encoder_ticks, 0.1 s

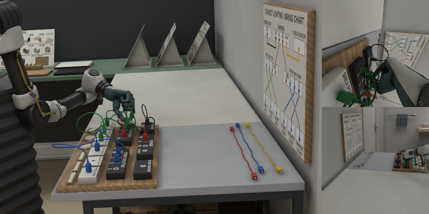R joints 10 -2 87 -65 -96 22, 357 -379 897, -59 -55 -59, 67 -74 3, 2, tips 15 34 124, 16 58 125, 6 44 65, -10 42 58, -22 41 53. Torso joints 397. Base. Camera -978 -1357 1363, 82 51 -25, 51 -86 -6
2159,2028,3035,1307,951,2298,2,15,34,124,16,58,125,6,44,65,-10,42,58,-22,41,53,397,0,0,2048

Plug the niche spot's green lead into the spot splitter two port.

2157,2028,3026,1309,956,2308,0,17,40,123,17,52,124,6,44,65,-10,43,57,-21,41,53,397,0,0,2048
